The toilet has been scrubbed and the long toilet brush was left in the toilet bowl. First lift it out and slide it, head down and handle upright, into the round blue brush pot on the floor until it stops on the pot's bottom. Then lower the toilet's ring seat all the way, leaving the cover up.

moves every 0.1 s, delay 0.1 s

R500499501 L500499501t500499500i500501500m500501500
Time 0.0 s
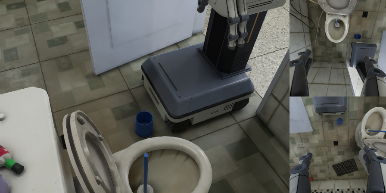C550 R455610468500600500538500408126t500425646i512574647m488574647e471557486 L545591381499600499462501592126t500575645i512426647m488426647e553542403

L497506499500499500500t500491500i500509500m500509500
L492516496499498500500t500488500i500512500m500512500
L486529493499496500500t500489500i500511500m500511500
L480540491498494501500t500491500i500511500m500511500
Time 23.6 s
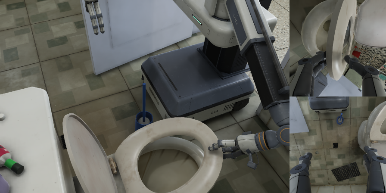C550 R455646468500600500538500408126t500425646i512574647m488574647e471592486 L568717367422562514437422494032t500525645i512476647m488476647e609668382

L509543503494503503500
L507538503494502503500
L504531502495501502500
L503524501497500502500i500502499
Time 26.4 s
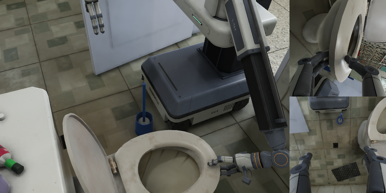C550 R455646468500600500538500408126t500425646i512574647m488574647e471592486 L572748368415552510449414507031t500525645i512477646m488476647e618703382

L512499502t500514501i500487501m500487500
L520498503t500524500i500480501m500480500
L525496503t500518499i500483500
L527485503t500509499
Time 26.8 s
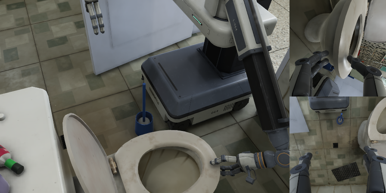C550 R455646468500600500538500408126t500425646i512574647m488574647e471592486 L577748368415552510449414507053t500537646i512467647m488466647e622704383

L526472503
L518461503t500499500
L509455502
L504453500
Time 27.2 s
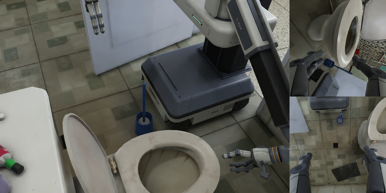C550 R455646468500600500538500408126t500425646i512574647m488574647e471592486 L587738369415552510449415507072t500546645i512456647m488456647e631695384

L502454500
L501460500
L500469501
L500483501
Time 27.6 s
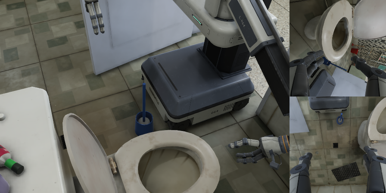C550 R455646468500600500538500408126t500425646i512574647m488574647e471592486 L588720369415552510448415507072t500545646i512456647m488456647e631679385

L500493500
L500498500
hold
hold
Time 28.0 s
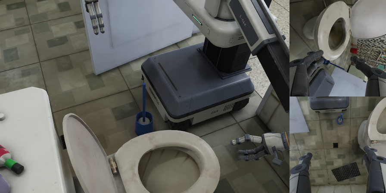C550 R455646468500600500538500408126t500425646i512574647m488574647e471592486 L588716369415552510448415507072t500545646i512456647m488456647e631675385

hold
hold
hold
hold
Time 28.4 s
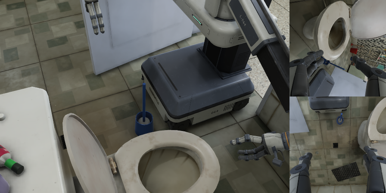C550 R455646468500600500538500408126t500425646i512574647m488574647e471592486 L588716369415552510449414507072t500545646i512456647m488456647e631675385

hold
hold
hold
hold
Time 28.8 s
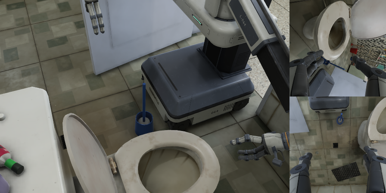C550 R455646468500600500538500408126t500425646i512574647m488574647e471592486 L588716369415552510449414507072t500545646i512456647m488456647e631675385

hold
hold
hold
hold
